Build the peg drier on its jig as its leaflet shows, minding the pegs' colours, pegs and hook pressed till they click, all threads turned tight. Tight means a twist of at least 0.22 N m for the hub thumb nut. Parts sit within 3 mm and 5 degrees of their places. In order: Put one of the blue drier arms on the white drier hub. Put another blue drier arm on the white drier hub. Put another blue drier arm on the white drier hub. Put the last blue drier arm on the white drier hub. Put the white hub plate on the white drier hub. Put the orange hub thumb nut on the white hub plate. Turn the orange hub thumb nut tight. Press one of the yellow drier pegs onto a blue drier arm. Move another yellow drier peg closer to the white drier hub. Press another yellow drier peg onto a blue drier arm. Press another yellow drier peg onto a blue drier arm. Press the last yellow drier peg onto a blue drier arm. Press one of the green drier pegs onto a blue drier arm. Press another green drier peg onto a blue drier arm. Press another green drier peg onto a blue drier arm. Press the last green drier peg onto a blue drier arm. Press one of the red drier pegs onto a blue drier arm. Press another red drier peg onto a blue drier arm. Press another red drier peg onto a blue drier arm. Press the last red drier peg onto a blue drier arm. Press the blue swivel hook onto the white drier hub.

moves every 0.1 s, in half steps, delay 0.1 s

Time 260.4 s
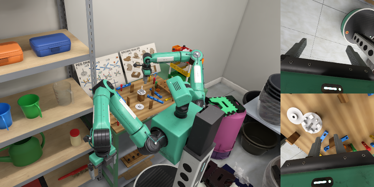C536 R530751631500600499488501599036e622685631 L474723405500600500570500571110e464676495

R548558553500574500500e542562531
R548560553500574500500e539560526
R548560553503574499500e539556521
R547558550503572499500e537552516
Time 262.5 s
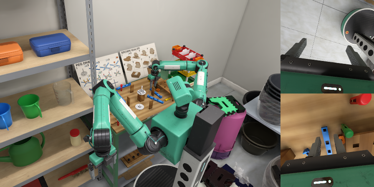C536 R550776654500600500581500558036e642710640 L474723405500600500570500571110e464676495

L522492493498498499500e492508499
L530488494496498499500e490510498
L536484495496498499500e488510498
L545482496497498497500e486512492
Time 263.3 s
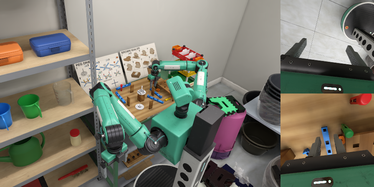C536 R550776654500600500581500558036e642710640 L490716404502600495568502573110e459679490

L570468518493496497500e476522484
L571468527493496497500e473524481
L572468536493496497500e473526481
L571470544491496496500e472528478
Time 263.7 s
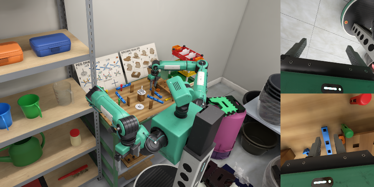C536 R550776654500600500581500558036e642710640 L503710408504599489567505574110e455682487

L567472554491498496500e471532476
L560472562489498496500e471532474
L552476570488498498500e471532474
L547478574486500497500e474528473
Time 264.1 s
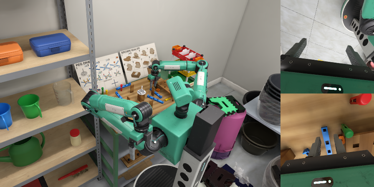C536 R550776654500600500581500558036e642710640 L517703419506598481565511575110e450687482

L542478574484502496500e479524471
L539476571481502495500e484516470
L538472568479504492500e489508472
L539468566478506489500e496498473
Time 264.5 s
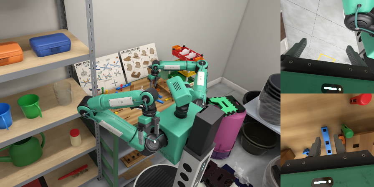C536 R550776654500600500581500558036e642710640 L526698435507594467567520572110e446691476

L538468568478504485500e500494472
L537470572479502483500e502488473
L533474575481502482500e504484472
L530478578485500479500e507484471
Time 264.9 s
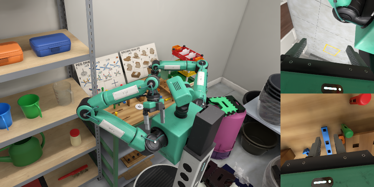C536 R550776654500600500581500558036e642710640 L535691453516584449572526565110e447688469

L522484581485496477500e505488470
L513490584487494478500e505488470
L504496583490494477500e506488472
L499502581493492478500e506490472
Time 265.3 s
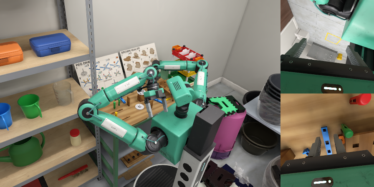C536 R550776654500600500581500558036e642710640 L539689469528575440574523563110e448686465

L491508580496490477500e504492472
L483512577498490478500e504492472
L475516572499490480500e506492474
L470518566501488481500e506494474
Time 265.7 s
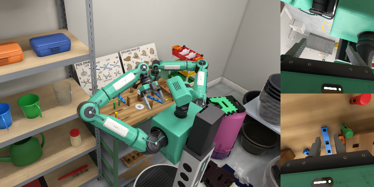C536 R550776654500600500581500558036e642710640 L536691489546565439573513568110e449683458

L466520560501488481500e506494474
L462522554502488484500e505496476
L462524550504488484500e503496480
L460524542505488487500e503496480
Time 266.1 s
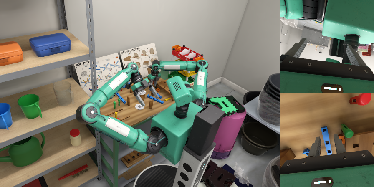C536 R550776654500600500581500558036e642710640 L528696502559557443567503574110e450682453

L460524536506490490500e503498480
L461524528506490490500e504498484
L464522522505490491500e503498486
L467520519505492493500e502498488
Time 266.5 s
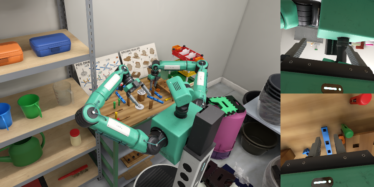C536 R550776654500600500581500558036e642710640 L521701509568553449562495578110e451682449

L470520516505494493500e501500492
L474516511504494495500e501500492
L478512507503494497500e501500492
L483510504501496496500e501500496
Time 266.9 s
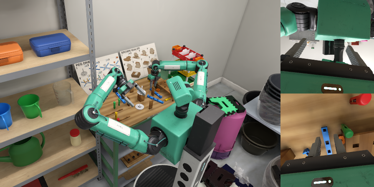C536 R550776654500600500581500558036e642710640 L514705513574550455557490582110e451682446

L489508502501498498500
L496504500
hold
hold
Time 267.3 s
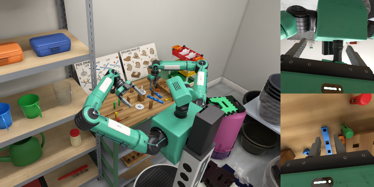C536 R550776654500600500581500558036e642710640 L511707514575550457555488583110e451682445

L501498498
hold
R500510496
R495532490498500499500
R496540488
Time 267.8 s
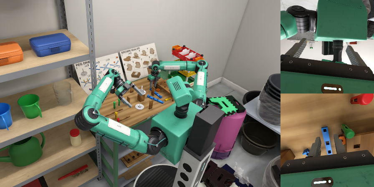C536 R550778653500600500581500558036e642711640 L511707514575550457555488583110e451682446

R498532493
R501520498
R501512498
R501506498
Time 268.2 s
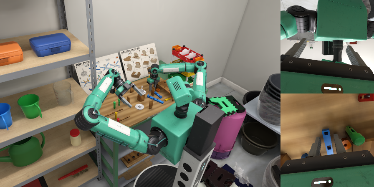C536 R549785652501600499581500558036e641713641 L511707514575550457555488583110e451682446

R501502498
hold
R501498498500500500464
hold
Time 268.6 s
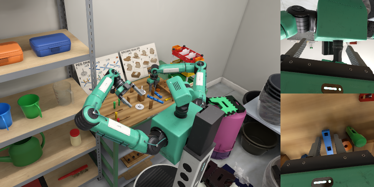C536 R549785652500600499581500558036e641714641 L511707514575550457555488583110e451682446

hold
hold
R501494498 L500502500502500501460
R501476498 L495514518505502504460
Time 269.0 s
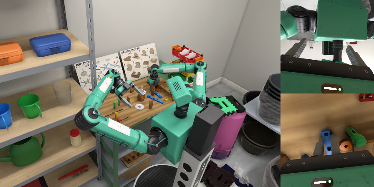C536 R549785652501600499581500558018e640714641 L511707514575550457555488583109e451682446

R501450496 L489528541510504508460e499492540
R500424496 L483542566517506513460e502488561
R499406491 L481554583521508519500e501492575
R495408485 L479560588523510519500e503498582
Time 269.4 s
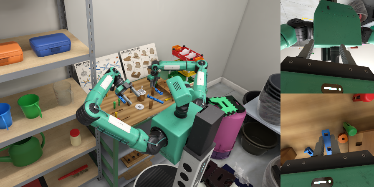C536 R549773652500600499581500558018e641711640 L508714525570559459559485579070e451681453

R493422478e489464489 L476560591522510521500e505500581
R484440457 L475560593522510521500e508500580
R475454437 L476558591524508522500e511502577
R467460419 L476558591523508524500e512504573
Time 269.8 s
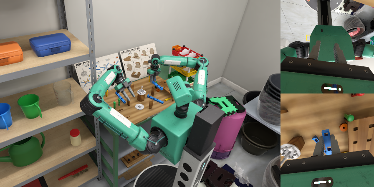C536 R546758645500600499581500558018e640703638 L503728545557574465567482572036e452680471

R464460409 L476558591521508523500e515506577
R463460406 L475558593521508523500e518508576
R463462406500502500500 L473558592521508523500e519510572
R463464406 L473558592520508525500e522512571
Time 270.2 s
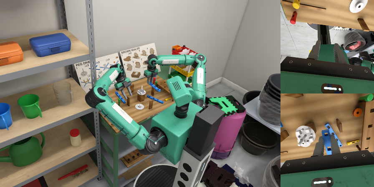C536 R539750626501600500581499558018e632695636 L498741566542587474575484564036e456681486

R464470409 L473558592520506525500e524514571
R470486426 L474556595520506525500e527516570
R480508447 L474556595520506525500e528518571
R488538470 L475558593520506527500e529522569
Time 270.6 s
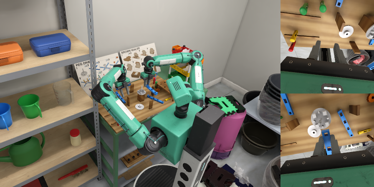C536 R531746608501600500582499557018e621687632 L491755589522596486581490557036e463685505

R495558485 L474558591518506526500e530526567
R498560493 L477564583517504524500e529530563
R501548498 L479570571515502521500e523534556
R501524498 L484560552511502515500e518530543
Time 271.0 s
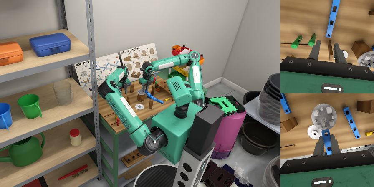C536 R530758607501600500582499557018e618690634 L487770607505600496584497553036e469691519

L490544532509502510500
R500498496 L494522515506500507500
hold
hold
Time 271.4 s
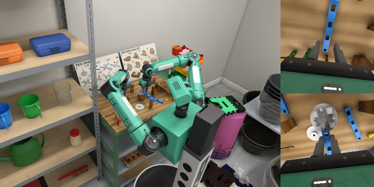C536 R530759607501600500582500557018e618690634 L485776612500600500585500553036e470694522

R501498498
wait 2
L501496496
L500496494
hold
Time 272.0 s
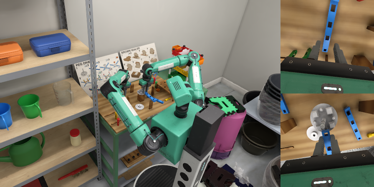C536 R530760607501600500582500557018e618690634 L485776612500600500585500553036e470693522

hold
hold
R497500503500502500500 L501498498
R495504509
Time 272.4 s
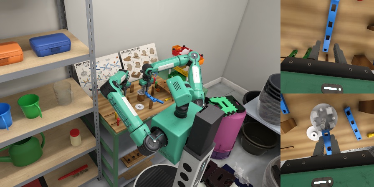C536 R530760607501600500582500557018e618690634 L485776611500600500585500553036e470693522

R495506507
R498506499
R500510496
R501514496
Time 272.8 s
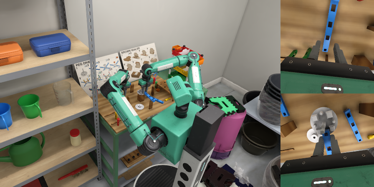C536 R529761608501600500582500557018e618691634 L485776612500600500585500553036e470693522

R501514496
R499510497
hold
hold
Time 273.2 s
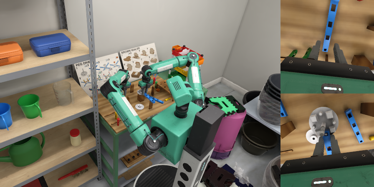C536 R530764608501600500582500557018e617692635 L485776611500600500585500553036e470693522

hold
L500524496
L502548494
L502548494
L501528496
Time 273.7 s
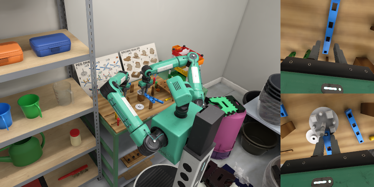C536 R529764608501600500582500557018e617692635 L486783611500600500585500553036e469697523

R501500496 L500516496
L499510497
L499504497
R501500498500500500515 L501500498500502500464
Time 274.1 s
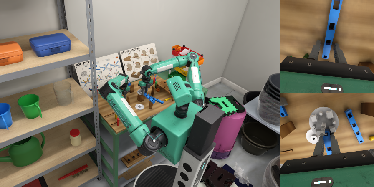C536 R529764608501600500582500557018e617692635 L485786611500600500585500553036e469698524

hold
L501498498500500500500
hold
R500492496500500500503
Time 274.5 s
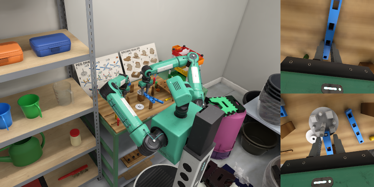C536 R530764608501600499582500557033e617693635 L486786611500600500585500552018e469698524

R501476496500498500500
R503462497500494500500
R507464498502480501500
R513478501502466501500
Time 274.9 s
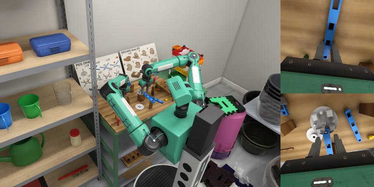C536 R530759608501600499580500560036e619691635 L486786611500600500585500553018e469698524

R519490501500448500500
R523500500501436498500e517520511
R525504501501430498500e518520509
R526504499501428498500e519524512
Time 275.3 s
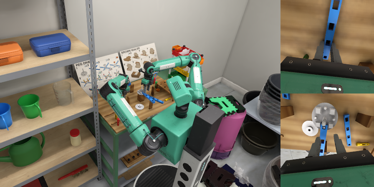C536 R533757609501600500555500583036e622694636 L486786611500600500585500553018e469698524

R526504499500428500500e521526512
R525504501502428501500e522526511 L501496496
R527508502502428501500e522526509 L501478496
R526508499501428498500 L501454496500498500500e510480495
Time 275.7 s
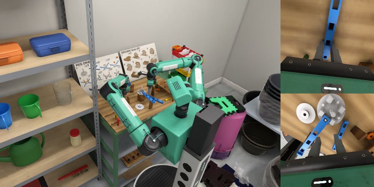C536 R540759609500600501497499600036e629701639 L486786611500600500585500553018e469697523

R526512499501428498500 L503432497500492500500
R525514501501428498500 L508422497500488500500
R525516501500428500500 L508420495500484500500
R525516501500428500500e523526507 L511424494500480500500
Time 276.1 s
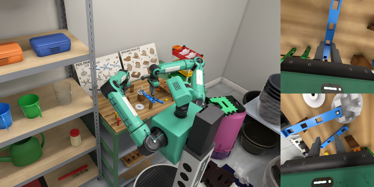C536 R545762610501600501451500587036e632705640 L486774611500600500582500557018e471692521

R526516499501428498500e522520504 L517442494500472500500
R525514501501428498500e522522504 L526460495501460498500
R525514501500428500500e523526502 L530478494501446498500e531474503
R525516501500428500500e525526503 L535486492501436498500e537472504
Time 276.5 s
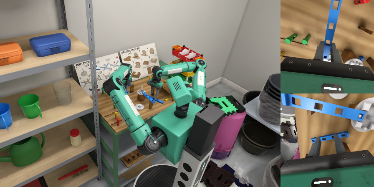C536 R551766611500600501410500543036e640712641 L491760610500600500564500577018e477682519

R526516499503428499500e523526502 L540490492501434498500e536474505
R525514501503428499500e523524502 L540490492501434498500e536474505
R525516501501428498500e526522499 L538490491501432498500e539474504
R525516501500428500500e526522499 L538490491501432498500e528484504
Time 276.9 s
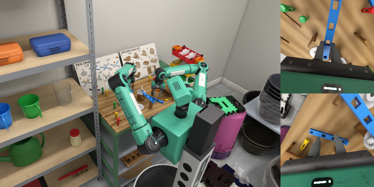C536 R556769611500600501400500497036e644716641 L498759609500600500525500597018e483677519

R525514501500428500500e527522497 L538490491501432498500e520490503
R524514499501428498500 L537492493501432498500e522488504
R524516499501430498500 L535496492501436498500e515496506
R523514500501434498500 L533500493501444498500e515496506
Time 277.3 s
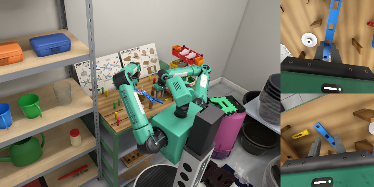C536 R562773612500600500420500440036e651721640 L507757608500600500468500595018e490673519

R519510501501446498500 L524512494501458498500e514500508
R513506499500462500500 L515520495500474500500e502508511
R507504498500480500500 L506514496e493512508
hold
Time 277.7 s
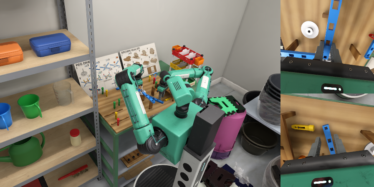C536 R566776612500600500444500417036e654724640 L511760607500600500445500583018e491673520

L499498497500500500500
hold
hold
L501502498
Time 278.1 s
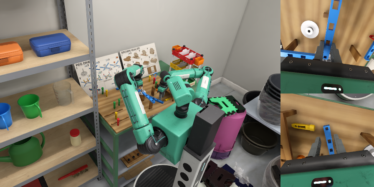C536 R566776612500600500447500415036e655724640 L512760607500600500444500583018e491673520

L503506499
L503508497
L501506496
L500510496
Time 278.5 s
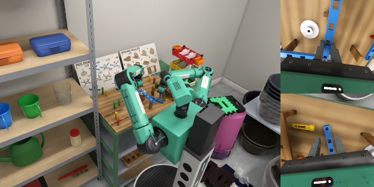C536 R566776613500600500447500415036e655724640 L512762607500600500444500583018e491674521

L499514497
L501512498
L501508498
L501504496
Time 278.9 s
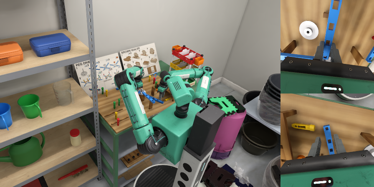C536 R566776613500600500447500416036e655724640 L512764607500600500444500583018e491675522

hold
hold
hold
R494520500500498500500
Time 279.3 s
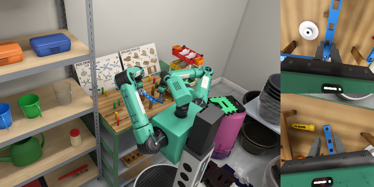C536 R566776612500600500447500416036e655724640 L512765607499600500444500583018e491675522

R487542501500496500500
R489540500 L501502498
R496526499
R499516497
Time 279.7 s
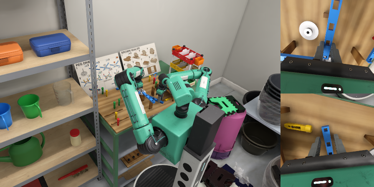C536 R564783613500600500448500415036e653726641 L512765607499600499444500583018e491675522

R499510497
R501504498
R501500498502500501464 L501502498501500498515
L501500498
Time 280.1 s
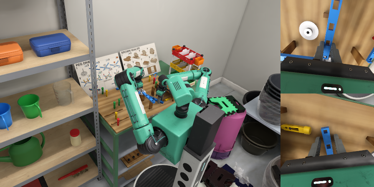C536 R564785613500600500448500415036e653727641 L512765607499600499444500583021e491675522

hold
hold
R501494496 L501494496500500500513
R501474496 L500474496
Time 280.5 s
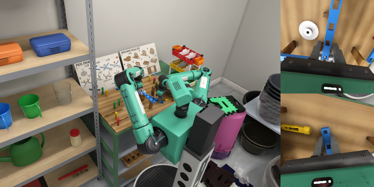C536 R564785613500600500448500415018e653727641 L512765607500600499444500583046e491675522

R499448497500502500500 L501454492
R499418497500508500500 L502454477
R499402497500512500500e496462494 L507464460e501470468
R499412497500516500500 L511476432e498460450
